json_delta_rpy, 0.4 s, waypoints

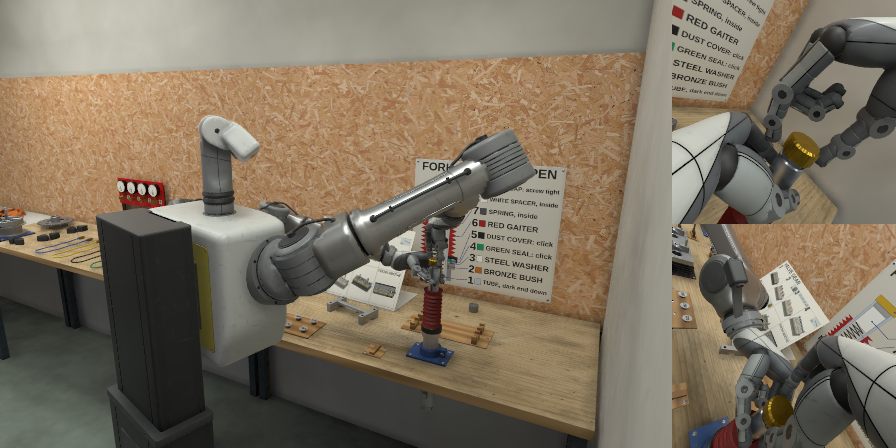R 642 -154 300, 0 -1 -100, 57 82 0, 24, tips 14 23 134, 16 78 135, 7 47 80, -11 43 71. L 636 -171 241, -23 -88 -40, -97 25 0, 2, tips 16 -37 133, 18 -62 135, 7 -48 70, -11 -44 64. Base. Camera -460 -852 741, 69 68 -26, 70 -71 0

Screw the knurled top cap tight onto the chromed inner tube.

{"right": {"position": {"x": -2.2, "y": -1.0, "z": -0.3}, "rotation": {"roll": 0.2, "pitch": 0.5, "yaw": 43.3}, "grip": 0.22, "thumb": {"thumb_x": 0.2, "thumb_y": 0.9, "thumb_z": 0.0}, "index": {"index_x": -0.1, "index_y": -0.4, "index_z": 0.0}, "middle": {"middle_x": -0.1, "middle_y": 0.2, "middle_z": -0.1}, "ring": {"ring_x": 0.0, "ring_y": -0.1, "ring_z": -0.6}}, "left": {"position": {"x": 0.0, "y": -0.1, "z": 0.5}, "rotation": {"roll": 0.4, "pitch": 0.0, "yaw": 0.0}, "grip": 0.00, "thumb": {"thumb_x": -0.6, "thumb_y": -3.6, "thumb_z": -1.0}, "index": {"index_x": 0.3, "index_y": 4.5, "index_z": -1.2}, "middle": {"middle_x": -0.1, "middle_y": 0.1, "middle_z": -1.1}, "ring": {"ring_x": 0.0, "ring_y": -0.4, "ring_z": -1.0}}, "base": {"forward": 0.3, "left": -0.7, "turn_left": 0.0}}
